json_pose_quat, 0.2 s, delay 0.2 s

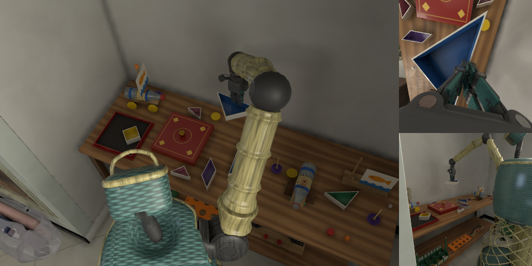R 722 -336 1038, -1 0 -100, 81 -59 -1, 3. Camera -337 -193 2309, 57 3 -82, -6 -100 -8
{"arm": {"position": [0.722, -0.336, 1.038], "rotation": [0.005, -0.891, -0.454, 0.004], "gripper": 0.003}}

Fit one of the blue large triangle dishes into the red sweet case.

{"arm": {"position": [0.763, -0.210, 1.038], "rotation": [0.009, -0.882, -0.471, 0.002], "gripper": 0.000}}
